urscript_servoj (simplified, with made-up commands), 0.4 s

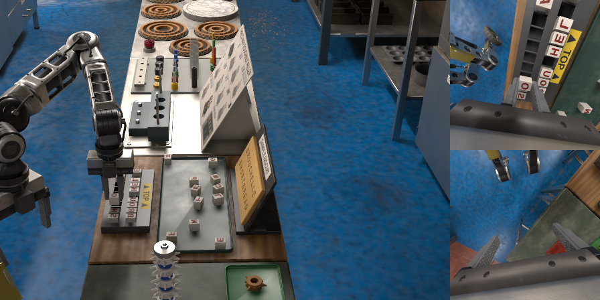R joints 112 14 -87 89 -68 98 -103, 404 -2 230, 0 0 -100, 0 100 0, 110. L joints 32 109 -41 137 95 -73 -14, 257 365 70, 1 0 -100, 76 66 1, 25. Torso joints 325. Base. Camera 1329 -547 1020, -53 68 -51, 78 62 2
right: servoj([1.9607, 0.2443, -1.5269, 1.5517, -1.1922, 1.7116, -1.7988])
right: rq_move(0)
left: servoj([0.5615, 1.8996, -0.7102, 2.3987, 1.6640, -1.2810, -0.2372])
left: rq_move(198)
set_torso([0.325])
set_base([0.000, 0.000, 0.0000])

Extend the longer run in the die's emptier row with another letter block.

left: servoj([0.5532, 1.8949, -0.7213, 2.3974, 1.6480, -1.2693, -0.2349])
left: rq_move(255)
set_base([0.000, 0.000, 0.0004])
